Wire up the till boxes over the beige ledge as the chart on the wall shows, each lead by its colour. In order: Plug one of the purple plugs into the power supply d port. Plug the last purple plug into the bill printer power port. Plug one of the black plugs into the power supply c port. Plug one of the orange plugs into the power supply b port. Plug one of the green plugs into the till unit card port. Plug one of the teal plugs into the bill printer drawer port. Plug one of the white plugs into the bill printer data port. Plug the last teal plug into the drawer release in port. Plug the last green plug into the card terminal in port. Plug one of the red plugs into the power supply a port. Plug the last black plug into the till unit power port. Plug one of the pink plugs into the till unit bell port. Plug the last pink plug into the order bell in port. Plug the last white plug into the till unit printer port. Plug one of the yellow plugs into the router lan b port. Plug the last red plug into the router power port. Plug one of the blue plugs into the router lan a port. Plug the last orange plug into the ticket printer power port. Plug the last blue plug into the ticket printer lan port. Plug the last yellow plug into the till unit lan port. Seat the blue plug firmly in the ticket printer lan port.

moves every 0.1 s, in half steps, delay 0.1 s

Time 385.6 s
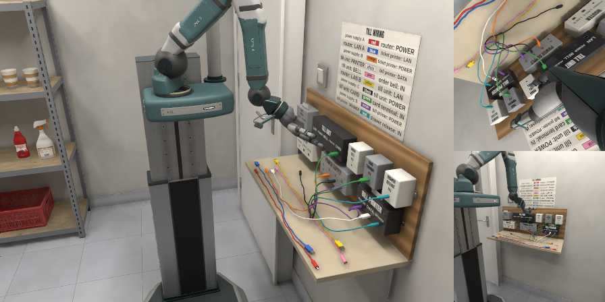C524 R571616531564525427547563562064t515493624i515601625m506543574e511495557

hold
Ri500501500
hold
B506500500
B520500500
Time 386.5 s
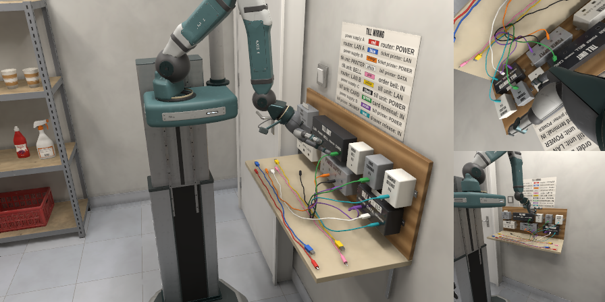C524 R575616516564525427547563562072t515488623i515606624m506543574e514495544

R496498511499500498500
hold
hold
hold
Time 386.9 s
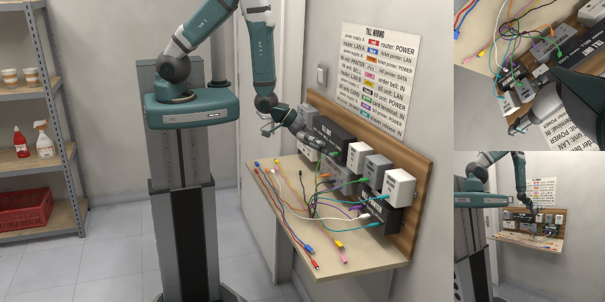C524 R576616513564524427547562562072t515488623i515606624m506543574e516495538

hold
hold
hold
hold
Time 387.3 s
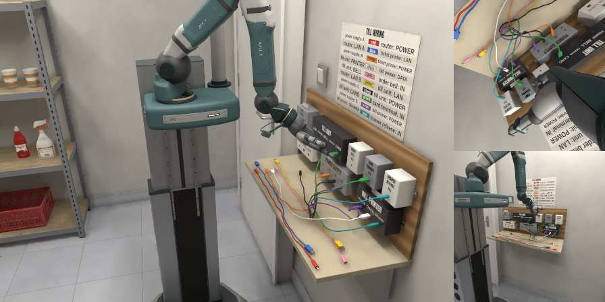C524 R576616513564524427547562562072t515488623i515606624m506543574e516495538

hold
hold
hold
hold
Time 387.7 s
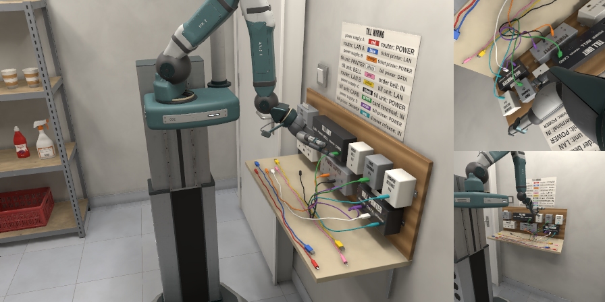C524 R576616513564524427547562562072t515488623i515606624m506543574e516495538

hold
hold
R498502496502502499500t500502501i500499500
R488514483505508498500t501516501i500488502
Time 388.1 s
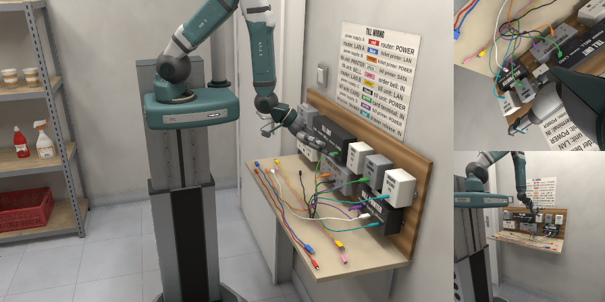C524 R576616513564524427547562562072t515488623i515606624m506543574e516495538

R477528469510516498500t500518499i500488502
R470538457515522495500t500514497i500485496
R467542451516526493500t500510491i500488491
R472544451518526492500t501511485i501487483
